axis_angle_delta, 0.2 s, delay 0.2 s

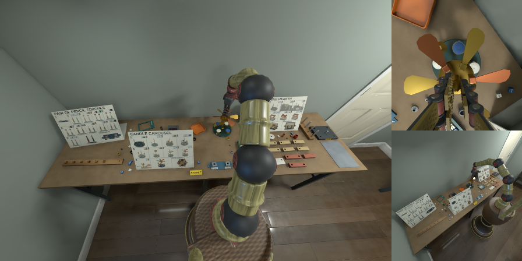R 644 -330 206, 1 0 -100, 57 -82 0, 11. Base. Camera 50 160 938, 57 -22 -79, -36 -93 0

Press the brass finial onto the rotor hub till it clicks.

position: 0.0 0.0 0.0; rotation: 0.39 0.87 0.31 0.1; gripper: 2.4
base: 0.0 0.0 0.0
